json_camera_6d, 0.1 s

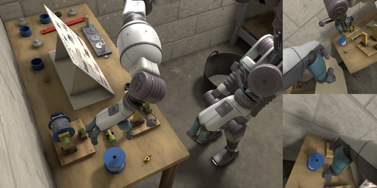R -102 151 920, -4 65 76, -99 8 -11, 96, tips 22 -1 153, 30 116 155, 6 116 154. L 204 130 840, -3 64 77, 88 -34 32, 24, tips 25 -27 133, 25 -89 135, 9 -54 92. Base. Camera 933, 3 -64 -76
{"right": {"position": [-0.102, 0.151, 0.920], "rotation": [0.130, 0.760, -0.637, -0.991, 0.076, -0.112], "gripper": 0.096, "thumb": [0.022, -0.001, 0.153], "index": [0.030, 0.116, 0.155], "middle": [0.006, 0.116, 0.154]}, "left": {"position": [0.204, 0.130, 0.840], "rotation": [-0.465, -0.687, 0.558, 0.885, -0.339, 0.319], "gripper": 0.024, "thumb": [0.025, -0.027, 0.133], "index": [0.025, -0.089, 0.135], "middle": [0.009, -0.054, 0.092]}, "base": [0.000, 0.000, 0.000]}

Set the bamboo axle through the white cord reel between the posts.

{"right": {"position": [-0.098, 0.173, 0.921], "rotation": [0.130, 0.761, -0.636, -0.991, 0.076, -0.112], "gripper": 0.096, "thumb": [0.022, -0.001, 0.153], "index": [0.030, 0.116, 0.155], "middle": [0.006, 0.117, 0.154]}, "left": {"position": [0.204, 0.130, 0.840], "rotation": [-0.465, -0.688, 0.557, 0.885, -0.339, 0.320], "gripper": 0.024, "thumb": [0.025, -0.027, 0.133], "index": [0.024, -0.089, 0.135], "middle": [0.009, -0.054, 0.093]}, "base": [0.000, 0.000, 0.000]}
